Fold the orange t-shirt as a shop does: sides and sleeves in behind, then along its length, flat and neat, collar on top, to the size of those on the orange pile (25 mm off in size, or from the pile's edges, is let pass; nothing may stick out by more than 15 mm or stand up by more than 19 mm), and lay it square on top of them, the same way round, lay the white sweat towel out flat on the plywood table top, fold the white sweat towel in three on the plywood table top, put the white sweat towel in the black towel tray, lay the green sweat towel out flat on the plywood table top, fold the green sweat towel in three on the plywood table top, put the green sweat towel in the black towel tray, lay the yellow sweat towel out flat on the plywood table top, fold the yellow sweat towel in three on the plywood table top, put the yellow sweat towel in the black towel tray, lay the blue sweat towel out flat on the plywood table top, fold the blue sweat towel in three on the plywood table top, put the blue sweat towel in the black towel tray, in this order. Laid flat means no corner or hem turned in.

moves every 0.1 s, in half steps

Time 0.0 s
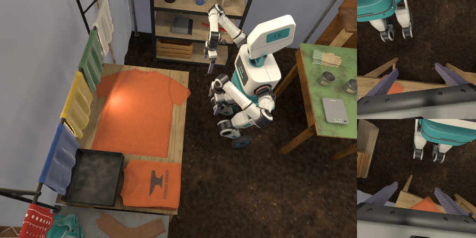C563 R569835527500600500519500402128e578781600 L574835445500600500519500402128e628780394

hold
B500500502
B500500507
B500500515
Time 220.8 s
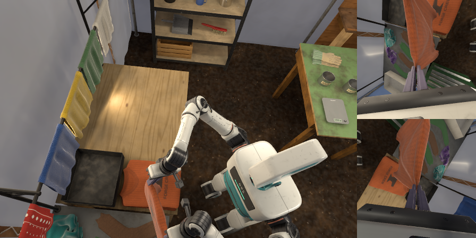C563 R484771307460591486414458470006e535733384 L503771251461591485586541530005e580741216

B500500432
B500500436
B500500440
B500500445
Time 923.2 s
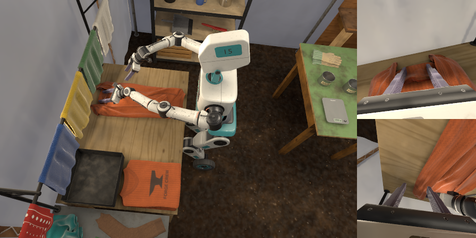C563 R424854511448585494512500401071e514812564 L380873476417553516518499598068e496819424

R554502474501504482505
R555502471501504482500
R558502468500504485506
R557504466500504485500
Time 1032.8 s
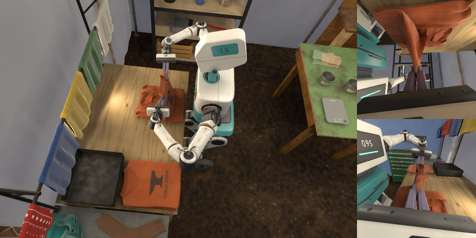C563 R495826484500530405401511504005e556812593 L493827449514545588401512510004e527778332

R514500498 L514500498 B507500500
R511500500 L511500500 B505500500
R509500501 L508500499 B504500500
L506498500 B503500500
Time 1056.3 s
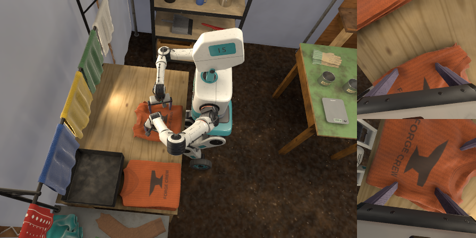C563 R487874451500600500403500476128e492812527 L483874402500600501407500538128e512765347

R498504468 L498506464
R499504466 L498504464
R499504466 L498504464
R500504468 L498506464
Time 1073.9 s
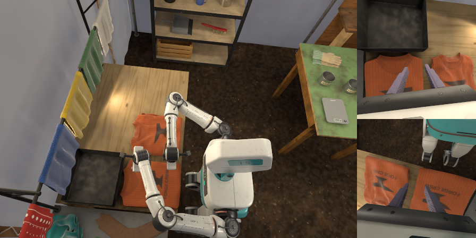C563 R508841352500598519502519402056e509777413 L454840349474595518498481598057e501772266

B508500468
B506500474
B505500481
B504500487
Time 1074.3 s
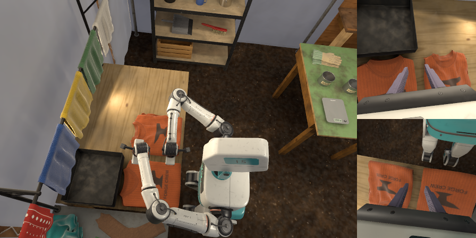C563 R507841357502598519495519402056e514777419 L454840358475595520505481598057e494771273

R499500498 L499500498
hold
L501500497
hold
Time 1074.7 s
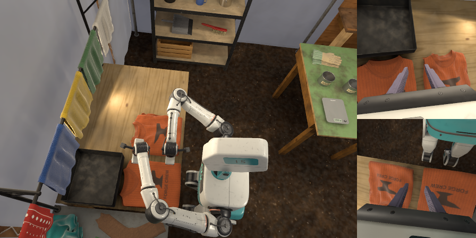C563 R507841358502598519494519402056e514777420 L454840358475595520506481598057e493771274

hold
R502506506 L500506506
R504512511 L502512514
R504516516 L501516519
R504518516 L500518522500500500497
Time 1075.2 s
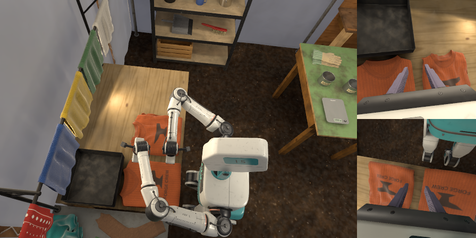C563 R508843360502598519494519402056e515778422 L454842361475595520506481598057e493773276

R506520515 L500520522
R505522517 L501522523
R506524519 L501524523
R507526519 L501526523
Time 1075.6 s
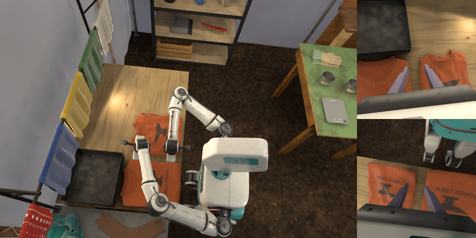C563 R509848363502598519494519402056e516781425 L454847366475595520506481598054e493776281

R505528517 L500528522
R505530517 L502528521499500498500
R504530516 L502530521
R504532516 L499532520
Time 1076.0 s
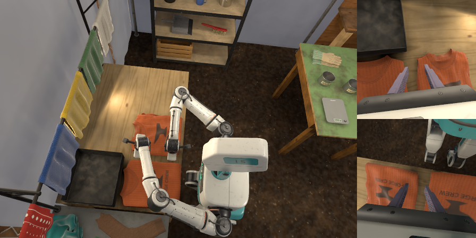C563 R510854367502598519494519402056e518785429 L454853370476595519506481598054e494780287

R503532514 L500532517
R503532514501500502497 L500532517502500499500
R503532512 L502532514
R502532510 L500532511
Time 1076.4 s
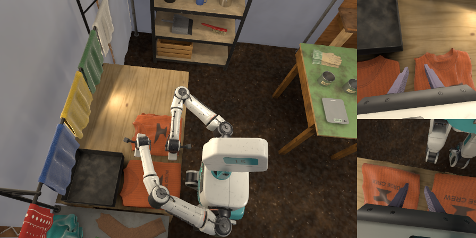C563 R511861370501598519494519402053e519789431 L454860374477595520506481598054e494785290

R501532508 L500532511
R501530508 L501532508
R501530508 L500530506
R500530506 L500528506
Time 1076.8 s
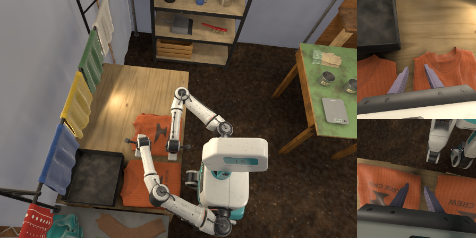C563 R511868372501598519494519402053e520793433 L454867376477595520506481598054e494789293

R500528504 L500528504
R499526503 L500526504
R501522502 L501522504
R501518502 L501518502
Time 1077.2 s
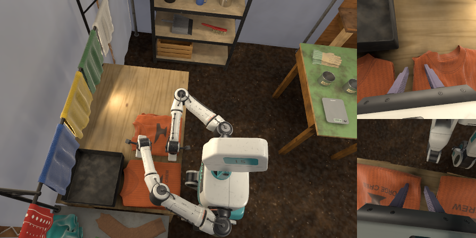C563 R511874373501598519494519402053e520796433 L454873377477595520506481598054e495792294

R501510502 L500512500
R500504500
hold
hold
R499506503502500499497 L499506503502500499496
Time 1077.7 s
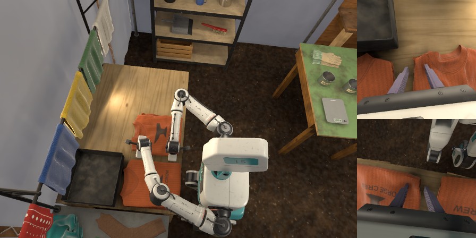C563 R511875373501598519494519402053e520797433 L454874377477595520506481598054e495793295

R500508506504500499491 L500510504504500499490
R499508509506500498500 L500510506506502498500
R500508511508500499485 L499510509506502500484
R499506513510500498500 L501508513508500499500
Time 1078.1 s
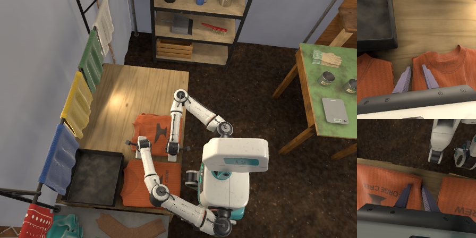C563 R511875373501597522494522403038e519797432 L454874377477595523506478597039e494793293

R501506513510500498493 L501508513510500498493
R500506515513500499500 L500508517513500499500
R501506513513500499494 L501508513514500498493
R500506515516500498500 L500508515517502500500
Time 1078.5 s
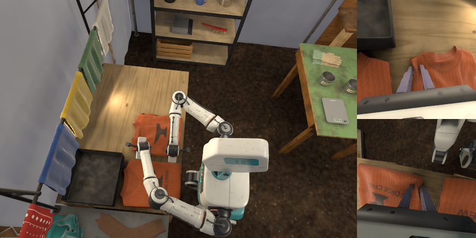C563 R511875375502596529495530405026e517796429 L455874379478593530505470595026e493794290

R499506513516500498494 L499508513517500500495
R500506515519500499500e476494462 L498510516519500499500
R499506513519502499496e475488460 L499508513519500499495
R500506515516502498500e482492473 L500508515517502500500
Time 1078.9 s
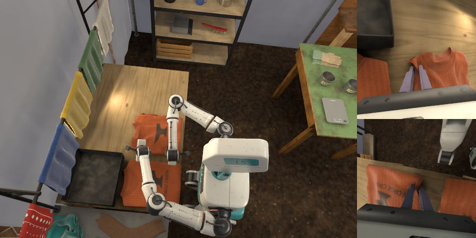C563 R512874376503591541495541409017e512795422 L455874380478589541505459591017e491795284

R499506513510500498497 L498508512511500500497
L499508513
R499506509502500499497 L500506511502500499497
R499504509
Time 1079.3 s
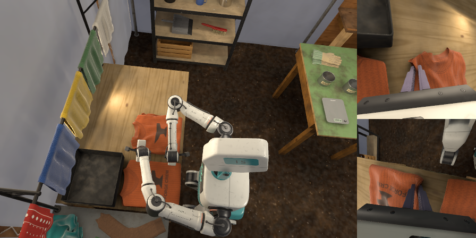C563 R512875377503590543495544410012e511794421 L455874381479588543505457590012e490796283

R499504509500500500494 L499506507502500499494
R498504505500500500494 L498504505501500502494
hold
L498504501500500500500
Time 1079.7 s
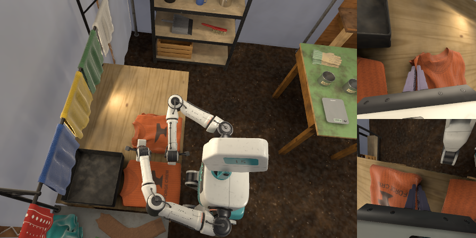C563 R511874378503590544495544410007e511794421 L455874382478587544506456590006e490796283

R500504500500500500500 L498504501
L498502501500500500490
hold
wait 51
R500500500 L499498496
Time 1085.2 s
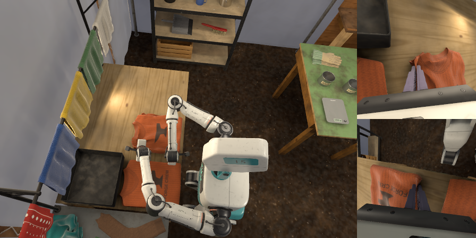C563 R511874378503590544495545411007e511794421 L455874382478587544506456589005e490796283

R499494498500500500500e500486494 L499492496502500499500
R499488498502500499500e498476490 L497486497
R501482497504500499500e497470486 L497482497504500499500
R499478498503500501490e498470484 L499478498
